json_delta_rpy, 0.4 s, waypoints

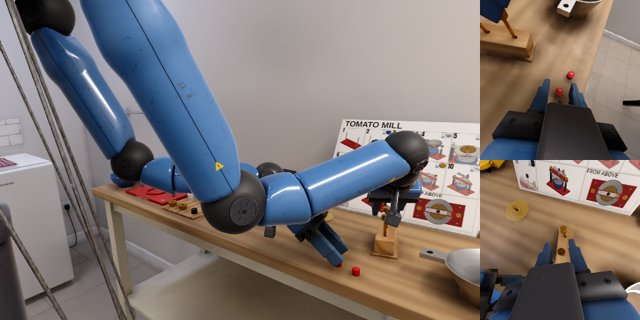R 630 -262 108, 53 44 -73, 65 -76 1, 34. L 501 -230 29, 30 -64 -71, -90 -43 0, 40. Base. Camera -60 -649 403, 58 79 -22, 80 -60 -5

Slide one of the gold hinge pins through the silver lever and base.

{"right": {"position": {"x": 2.0, "y": 1.2, "z": -7.4}, "rotation": {"roll": 0.0, "pitch": -0.1, "yaw": -0.1}}, "left": {"position": {"x": -0.1, "y": -1.7, "z": -8.0}, "rotation": {"roll": 0.1, "pitch": 0.0, "yaw": 0.0}}, "base": {"forward": 0.1, "left": -0.2, "turn_left": 0.0}}
